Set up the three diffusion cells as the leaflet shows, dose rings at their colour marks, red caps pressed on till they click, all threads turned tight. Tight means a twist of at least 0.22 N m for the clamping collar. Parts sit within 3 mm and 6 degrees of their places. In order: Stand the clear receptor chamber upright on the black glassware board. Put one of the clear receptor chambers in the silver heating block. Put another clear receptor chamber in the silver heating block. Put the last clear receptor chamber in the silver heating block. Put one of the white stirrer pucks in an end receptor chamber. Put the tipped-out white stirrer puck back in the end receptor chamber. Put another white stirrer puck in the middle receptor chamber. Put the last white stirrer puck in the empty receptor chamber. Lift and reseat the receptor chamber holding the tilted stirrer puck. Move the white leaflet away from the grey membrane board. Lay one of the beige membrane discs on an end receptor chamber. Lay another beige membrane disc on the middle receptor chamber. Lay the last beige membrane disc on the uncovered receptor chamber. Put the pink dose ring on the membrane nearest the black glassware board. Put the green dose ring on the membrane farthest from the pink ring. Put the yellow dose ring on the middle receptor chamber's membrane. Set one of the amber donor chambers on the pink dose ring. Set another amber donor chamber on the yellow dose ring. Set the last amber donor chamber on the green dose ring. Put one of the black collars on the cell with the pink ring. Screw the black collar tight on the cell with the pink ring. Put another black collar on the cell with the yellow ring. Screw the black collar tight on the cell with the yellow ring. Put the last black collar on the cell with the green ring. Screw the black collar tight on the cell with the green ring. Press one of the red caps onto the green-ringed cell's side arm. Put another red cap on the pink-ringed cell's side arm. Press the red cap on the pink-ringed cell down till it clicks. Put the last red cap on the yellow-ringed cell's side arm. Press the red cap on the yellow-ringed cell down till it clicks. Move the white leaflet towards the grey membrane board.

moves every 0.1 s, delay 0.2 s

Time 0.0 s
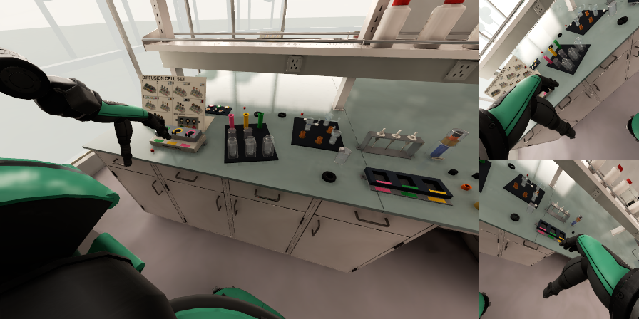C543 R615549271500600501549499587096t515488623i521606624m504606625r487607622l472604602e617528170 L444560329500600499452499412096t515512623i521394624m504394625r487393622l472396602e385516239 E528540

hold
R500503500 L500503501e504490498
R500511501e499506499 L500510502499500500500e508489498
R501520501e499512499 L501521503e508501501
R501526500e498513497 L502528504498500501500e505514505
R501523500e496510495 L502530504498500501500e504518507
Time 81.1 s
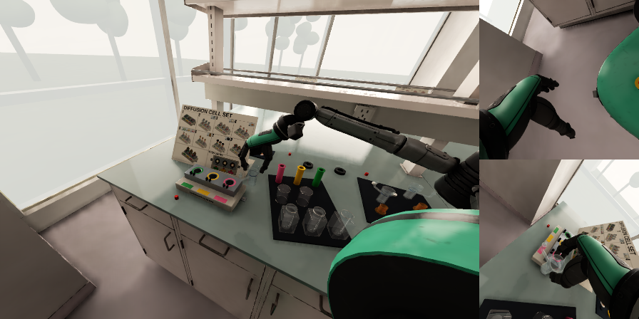C533 R519571354496600497405497532035t515521624i524572625m506571625r490543556l478542551e609537298 L424728205493598481546486412096t515512623i521394624m504394625r487393622l472396602e461602165 E468528

B501500508
B501500508
hold
hold
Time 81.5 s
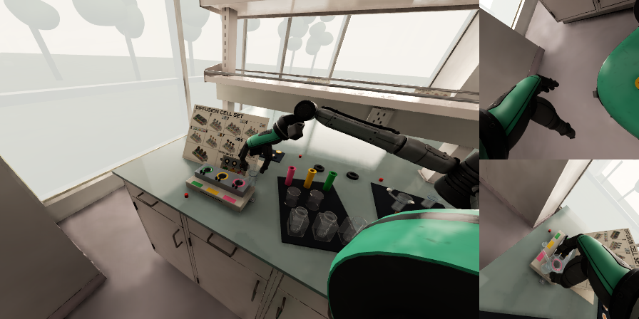C533 R519571354496600497405497532035t515521624i524572625m506571625r490543556l478542551e609537298 L424728205493598481546486412096t515512623i521394624m504394625r487393622l472396602e461602165 E468528

hold
hold
R509501500500496500500
R516503503500491500500
R512509514500488500500
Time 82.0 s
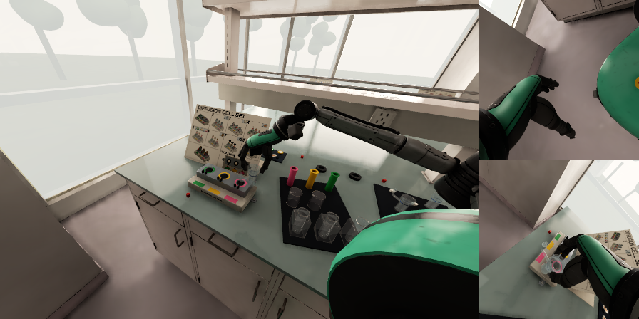C533 R519571354496600497405497532035t515521624i524572625m506571625r490543556l478542551e609537298 L424728205493598481546486412096t515512623i521394624m504394625r487393622l472396602e461602165 E468528

R502514527500487500500
R486514534500489500500
R471511534501493500500
R460508532501494500500
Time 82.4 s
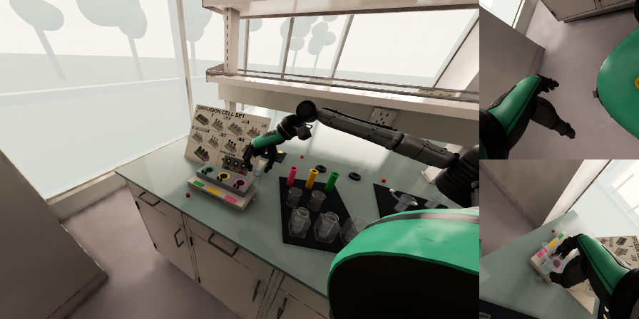C533 R523575359496600496401497517035t515521624i524572625m506571625r490543556l478542551e607531301 L424728205493598481546486412096t515512623i521394624m504394625r487393622l472396602e461602166 E468528

R458507529501495500500
R457506528501495501500
R459506526500495501500
R465505521500495501500
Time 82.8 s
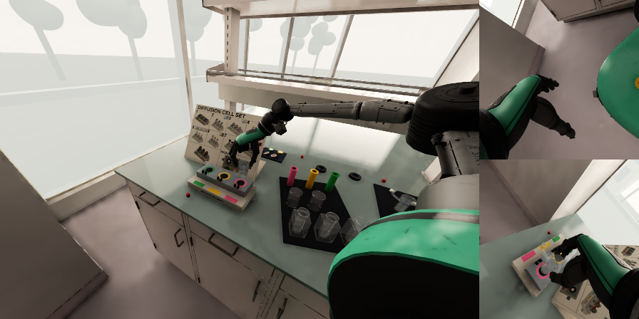C533 R509579373497600496400498507035t515521624i524572625m506571625r490543556l478542551e588514314 L424728205493598481546486412096t515512623i521394624m504394625r487393622l472396602e461602165 E468528

R474504515501496501500
R485502509501497501500
R493501505
R497500502t501514497i499492498m500495498
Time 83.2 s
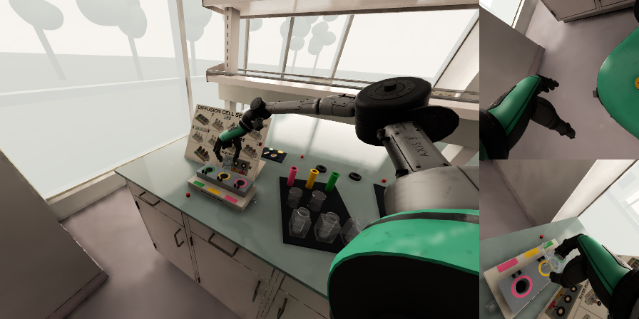C533 R494581382497600496400497499035t515521624i524572625m506571625r490543556l478542551e568516323 L424728205493598481546486412096t515512623i521394624m504394625r487393622l472396602e461602165 E468528

Rt500511498i499494499m500496499
hold
hold
Rt501511498
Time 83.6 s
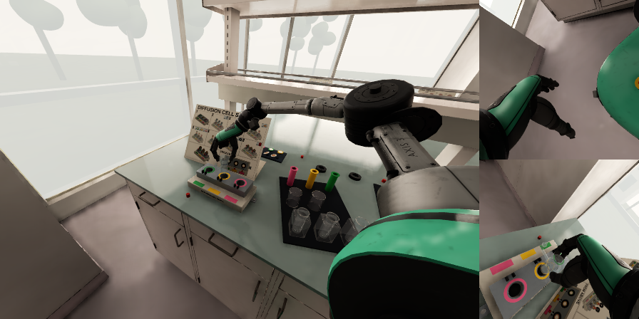C533 R493582383496600496400496498035t514521624i524572625m506571625r490543556l478542551e567517323 L424728205493598481546486412096t515512623i521394624m504394625r487393622l472396602e461602165 E468528

Rt501512498i499493499
Rt502514497i499492498m500495498
Rt502516497i499491498m500494498
R501498500t502517496m500493498
R505488500500504500500
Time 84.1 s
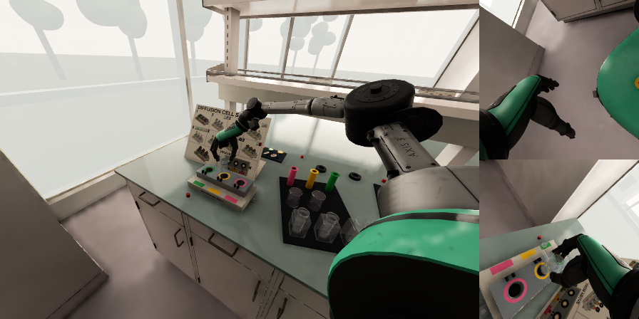C533 R493582383496600496400496498035t514521624i524572625m506571625r490543556l478542551e567517323 L424728205493598481546486412096t515512623i521394624m504394625r487393622l472396602e461602165 E468528

R511477499500508500500
R523468497500512500500e531488486
R535467494500514499500e541491481
R544473492500516500500
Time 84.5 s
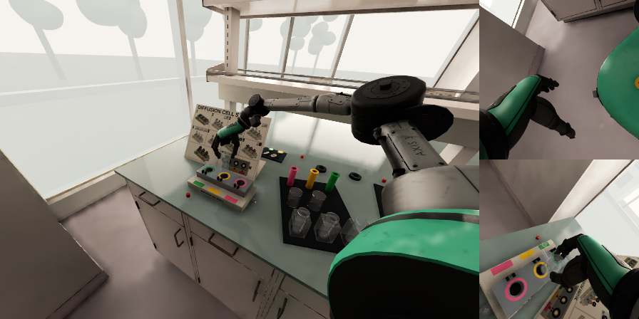C533 R495577383496600496400496504035t514522624i524572625m506571625r490543556l478542551e570514322 L424728204493598481546486412096t515512623i521394624m504394625r487393622l472396602e461602165 E468528

R548485489500516500500
R548500487499517500500
R542511486499517499500
R530513488499515499500
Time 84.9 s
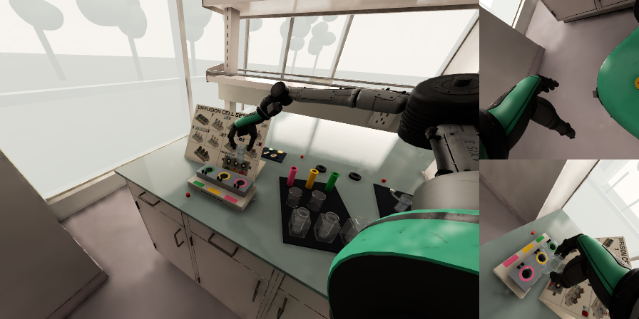C533 R514566379495600498404496528035t514522624i524572625m506571625r490543556l478542551e594514309 L424728205493598481546486412096t515512623i521394624m504394625r487393622l472396602e461602165 E468528

R517508492499511499500
R507503497
R502501499
hold
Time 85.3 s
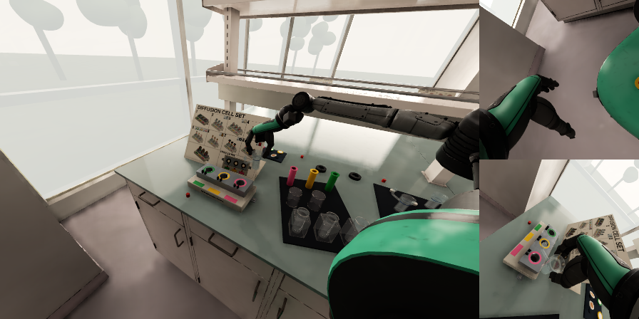C533 R525571375495600498411496546035t514522624i524572625m506571625r490543556l478542551e603522303 L424728205493598481546486412096t515512623i521394624m504394625r487393622l472396602e461602165 E468528

R500500500500500500500
hold
B500500501
B500500502
B500500503
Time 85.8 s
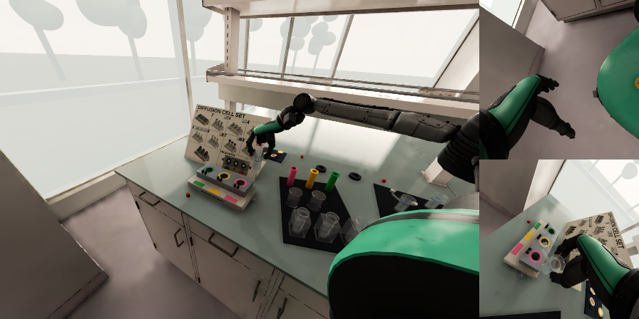C533 R525571375496600498412497547035t514522624i524572625m506571625r490543556l478542551e604522303 L424728205493598481546486412096t515512623i521394624m504394625r487393622l472396602e461602165 E468528

B500500509
B500500520
B500500527
B500500521
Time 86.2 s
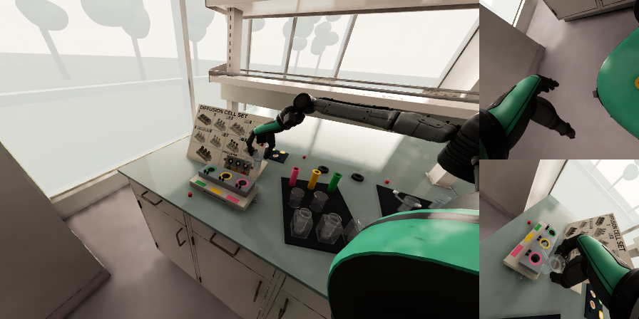C533 R525571375496600498412497546035t514522624i524572625m506571625r490543556l478542551e604522302 L424728205493598481546486412096t515512623i521394624m504394625r487393622l472396602e460602166 E468528

B501500514
Rt502511498i498493498m500496499 B501500520
B500499534
B499499542
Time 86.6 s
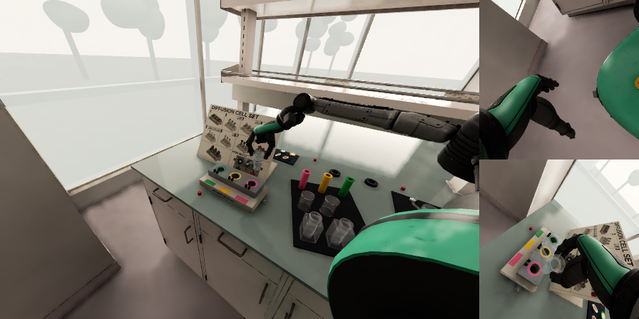C533 R525571375496600498412497546035t515522624i523572625m506571625r490543556l478542551e603522303 L424728205493598481546486412096t515512623i521394624m504394625r487393622l472396602e461602165 E468528

Rt501511498 B500500537
B500501522
B500500516
B500500526
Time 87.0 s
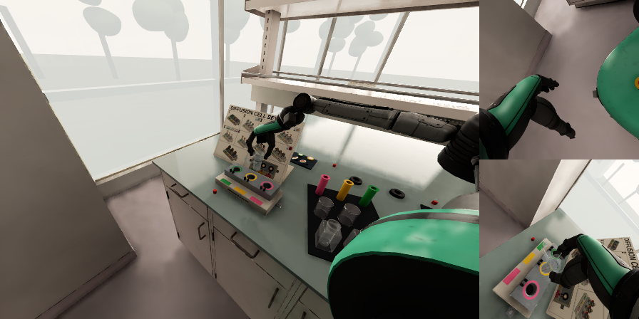C533 R525571375496600498411497546035t515521624i523572625m506571625r490543556l478542551e604522303 L424728205493598481546486412096t515512623i521394624m504394625r487393622l472396602e461602165 E468528

Rt500512498 B500500542
Rt500514497i500492499m500495499 B500500551
Rt500516496i500491498m500494498 B500499550
Rt501517496i499490498 B500500539
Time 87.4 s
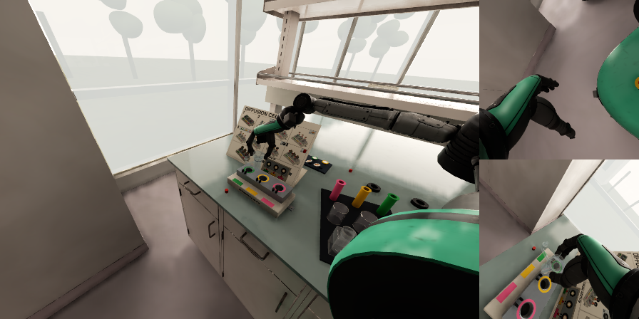C533 R525571375495600498412497546035t514521624i523572625m506571625r490543556l478542551e603522303 L424728205493598481546486412096t515512623i521394624m504394625r487393622l472396602e461602165 E468528

Rm500493498 B500500521
hold
Rt502511498i499493499m500496499
hold
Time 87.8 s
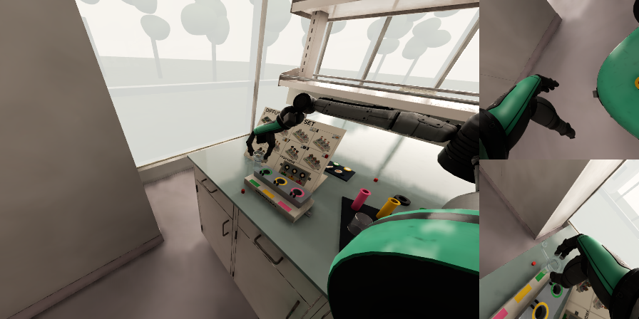C533 R525571375496600498411497546035t514522624i523572625m506571625r490543556l478542551e604522303 L424728205493598481546486412096t515512623i521394624m504394625r487393622l472396602e461602165 E468528

hold
R512499494500498500500t501511498
R525500488500496500500
R538505484500495501500t500512498m500495499
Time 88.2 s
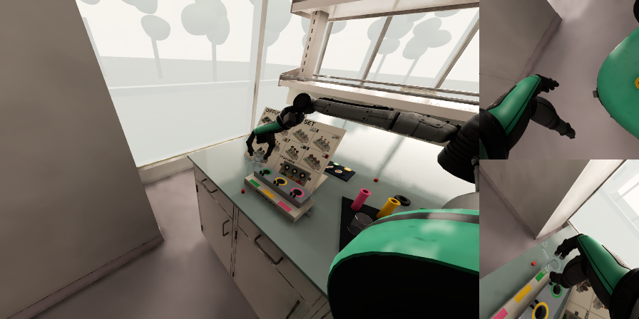C533 R527571375496600498411497546035t515522624i523572625m506571625r490543556l478542551e605524302 L424728205493598481546486412096t515512623i521394624m504394625r487393622l472396602e461602165 E468528

R546511485500495500500t500514497i499491498m500494498
R549518495500495500500t501516497e503559483
R546521507499494499500t502516496i499490498m500493498
R530518517499493499500
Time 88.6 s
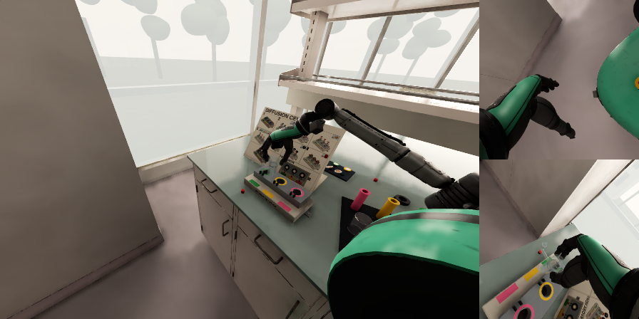C533 R544575370494600499408495540035t514521624i523572625m506571625r490543556l478542551e609552294 L424728205493598481546486412096t515512623i521394624m504394625r487393622l472396602e461602165 E468528

R514512522500494499500
R506507518500496499500
R505504509
R503501503
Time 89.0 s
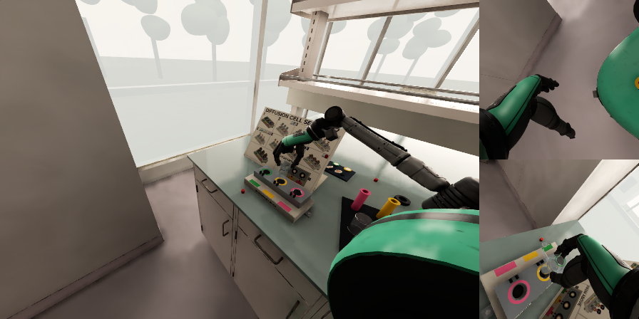C533 R553581376495600498406496533035t514522624i524572625m506571625r490543556l478542551e609549296 L424728205493598481546486412096t515512623i521394624m504394625r487393622l472396602e461602165 E468528

Rt501514497i499492498m500495498
Rt501511498i499493498m500496499
hold
Ri499493499
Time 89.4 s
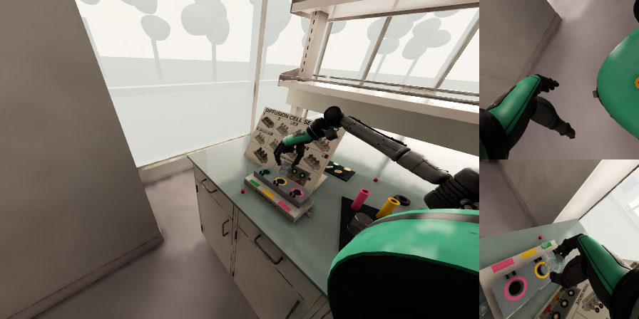C533 R554581378496600497405497532035t514521624i524572625m506571625r490543556l478542551e609545297 L424728205493598481546486412096t515512623i521394624m504394625r487393622l472396602e461602165 E468528

hold
hold
R500501500
R499503500500499500500
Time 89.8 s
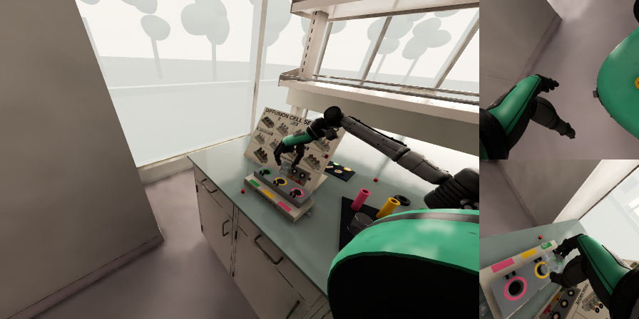C533 R554581378496600497405497532035t514521624i524572625m506571625r490543556l478542551e609545297 L424728205493598481546486412096t515512623i521394624m504394625r487393622l472396602e461602165 E468528

R499505500
R499505500
R500506500501500500500
R500506500501499500500
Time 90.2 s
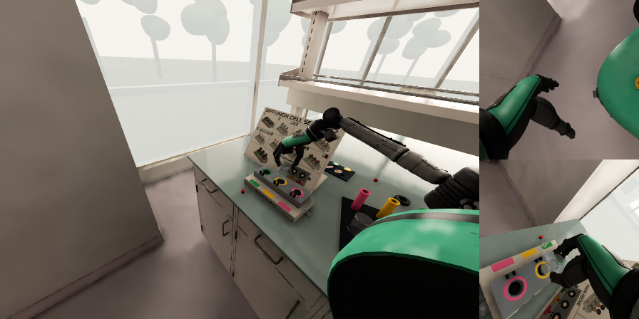C533 R553583378496600497405497531035t514521624i524572625m506571625r490543556l478542551e609545297 L424728205493598481546486412096t515512623i521394624m504394625r487393622l472396602e461602165 E468528

R499506500
R499505501
R500505500
R500505500
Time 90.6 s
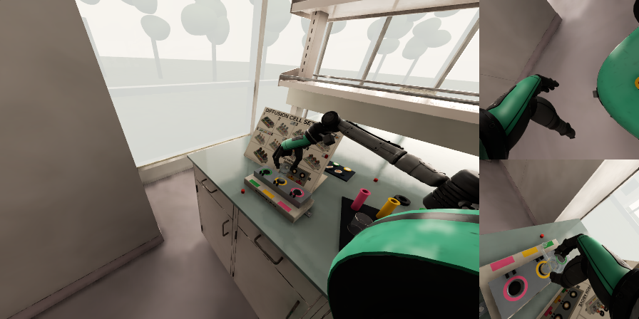C533 R553586378496600498405497530035t514521624i524572625m506571625r490543556l478542551e609546297 L424728205493598481546486412096t515512623i521394624m504394625r487393622l472396602e461602165 E468528

R500506500
R500505500e501495500
R500505500e501497499
R500506500
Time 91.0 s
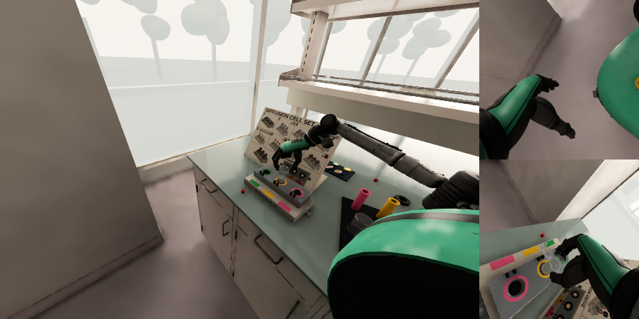C533 R553588378496600498405497530035t514521624i524572625m506571625r490543556l478542551e609547297 L424728205493598481546486412096t515512623i521394624m504394625r487393622l472396602e461602165 E468528

R500505500
R500506500
R500506500
R500506500
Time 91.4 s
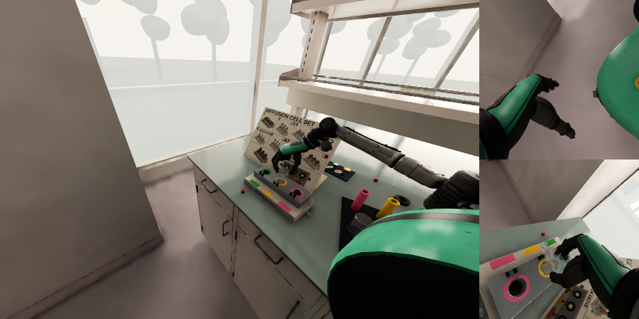C533 R553591378496600498405497530035t514521624i524572625m506571625r490543556l478542551e609547297 L424728205493598481546486412096t515512623i521394624m504394625r487393622l472396602e461602166 E468528

R500505500
R500505500
R500505500
R499506500
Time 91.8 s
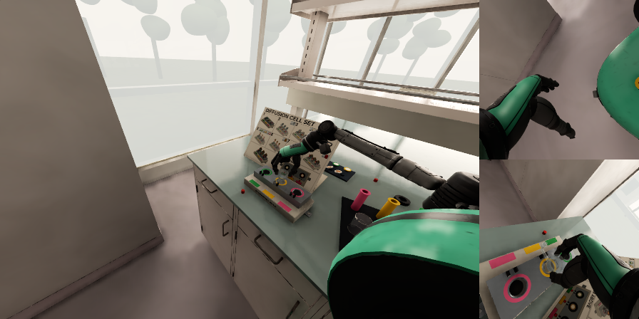C533 R553593378496600498405497530035t514521624i524572625m506571625r490543556l478542551e609547297 L424728205493598481546486412096t515512623i521394624m504394625r487393622l472396602e461602166 E468528

R499505500
R500504499
hold
Rt502512498
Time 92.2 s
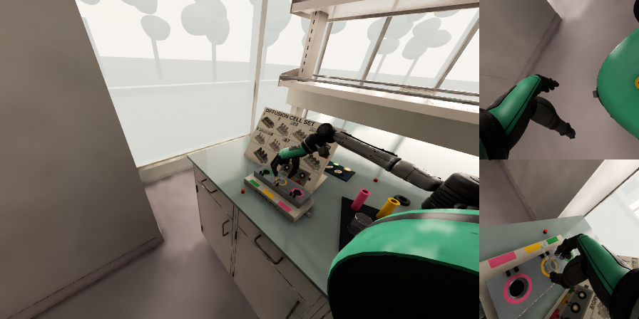C533 R553595378496600498405496530035t514521624i524572625m506571625r490543556l478542551e609548297 L424728205493598481546486412096t515512623i521394624m504394625r487393622l472396602e461602166 E468528

R500500500t502514497i498491498m500494498
hold
hold
Ri499491498
hold
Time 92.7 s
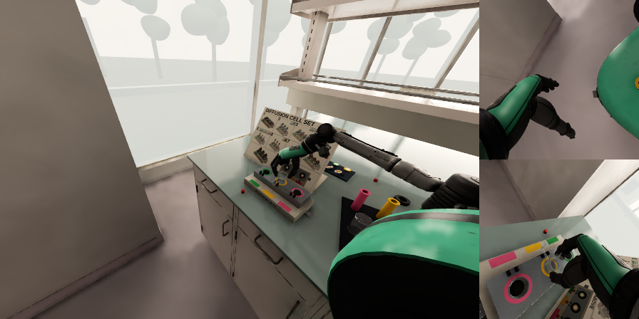C533 R553595378496600498405497530035t515521624i523572625m506571625r490543556l478542551e609548297 L424728205493598481546486412096t515512623i521394624m504394625r487393622l472396602e461602166 E468528

hold
Rt501508499i499495499m500497499
Rt500501500i500499500m500499500
Rt500499500i500501500m500501500
Rt500499500i500502500m500502500
Rt500498500i500502500m500502500
Rt500498500i500503500m500503500
Rt500493500i500507500m500508500r500499502l500499501
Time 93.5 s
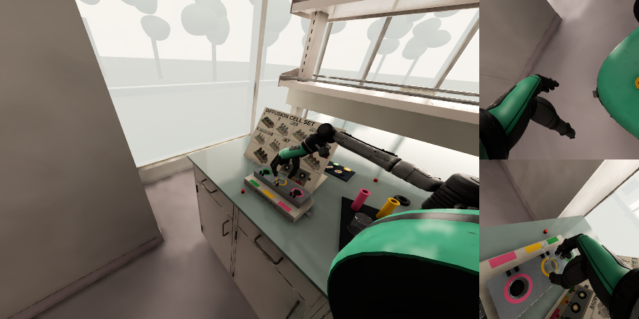C533 R553595378496600498405497530039t515519624i523574625m506573625r490543556l478542551e609548297 L424728205493598481546486412096t515512623i521394624m504394625r487393622l472396602e461602166 E468528

Rt500493500i500507500m500508500r500500504l501498505
Rr500499503l500499504
Rr500498506l501498504
Rl501498503
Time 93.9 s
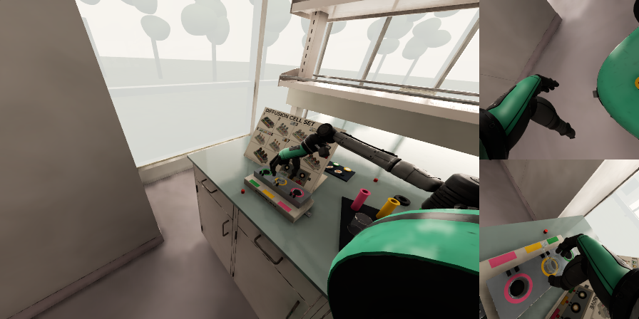C533 R553595378496600498405497530054t514512624i523582625m506581625r490542559l478540555e609548297 L424728205493598481546486412096t515512623i521394624m504394625r487393622l472396602e461602166 E468528

Rr500500503l501499503
R500496500r500500502
R500490500r500500502
R499484500l500500501
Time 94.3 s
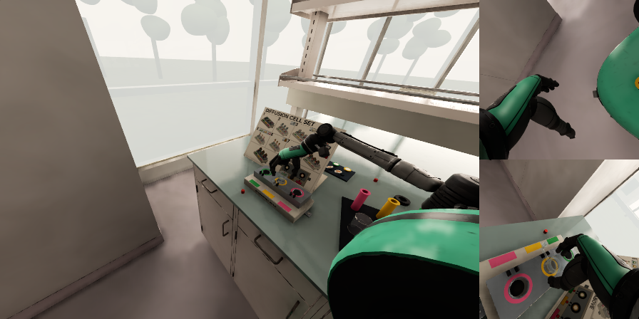C533 R553595378496600498405496530055t514511624i523582625m506582625r490541564l479539558e609548297 L424728205493598481546486412096t515512623i521394624m504394625r487393622l472396602e461602166 E468528

R499482500
R499478502500502500500
R498473506500506500500
R498471512500511499500
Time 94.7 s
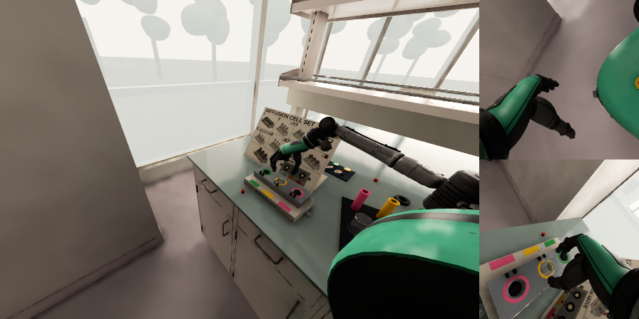C533 R553588378496600498405496531056t514511624i523582625m506582625r490541566l479538559e609546297 L424728205493598481546486412096t515512623i521394624m504394625r487393622l472396602e461602166 E468528

R499474518500516499500
R503482515500517499500
R510492505500515499500
R516501496500513500500e499555490
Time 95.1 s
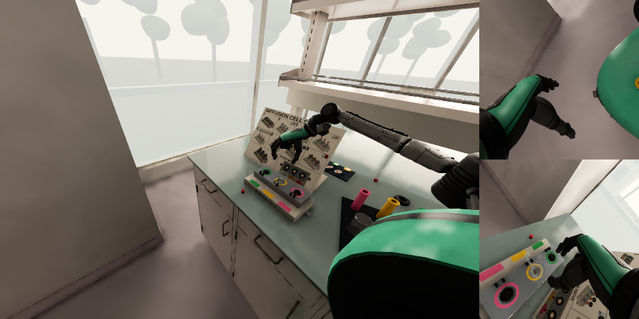C533 R553577384497600499413498549056t514511624i523582625m506582625r490541566l479539559e609538299 L424728205493598481546486412096t515512623i521394624m504394625r487393622l472396602e461602166 E468528

R520503492500513499500
R518502491500512499500
R514500492500510499500
R508500495500506499500
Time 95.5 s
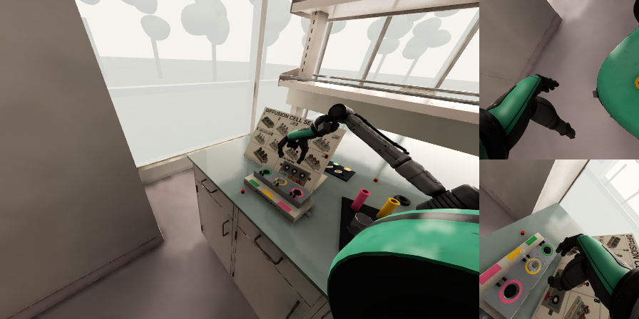C533 R560578382497600500424498564056t514511624i523582625m506582625r490541566l479539559e609556294 L424728205493598481546486412096t515512623i521394624m504394625r487393622l472396602e461602165 E468528

hold
hold
R500500500
B500500499
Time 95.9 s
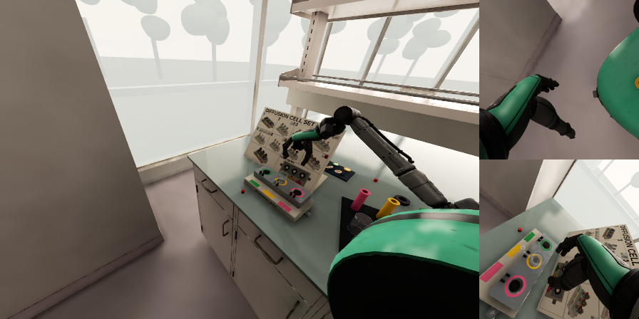C533 R562578381498600500427498568056t514511624i523582625m506582625r490541566l479539559e609559292 L424728205493598481546486412096t515512623i521394624m504394625r487393622l472396602e461602166 E468528

B502501490
B506502475
B511503457
B514504444
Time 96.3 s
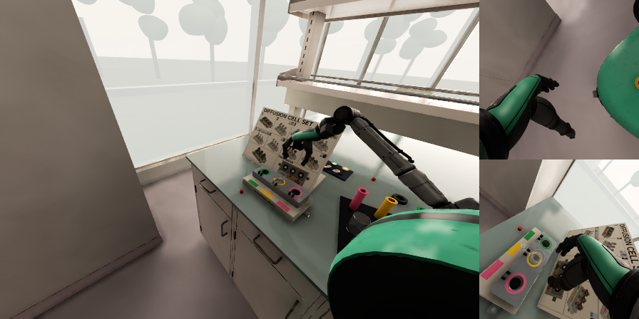C533 R562578381498600500427498568056t514511624i523582625m506582625r490541566l479539559e608558293 L424728205493598481546486412096t515512623i521394624m504394625r487393622l472396602e461602165 E468528

B516504435
B516504434
B515504438
B512504449
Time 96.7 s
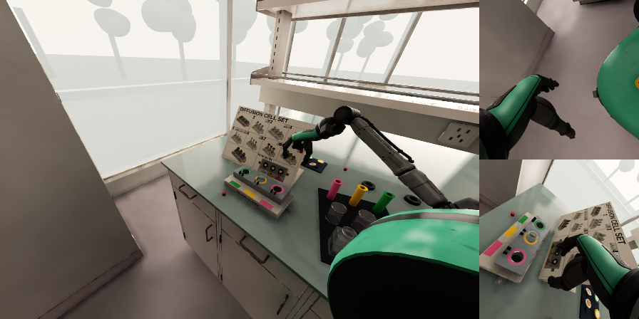C533 R562578381498600500427499568056t514511624i523582625m506582625r490541566l479539559e609558292 L424728205493598481546486412096t515512623i521394624m504394625r487393622l472396602e461602166 E468528

B508503464
B504501481
B503501486
B506502476
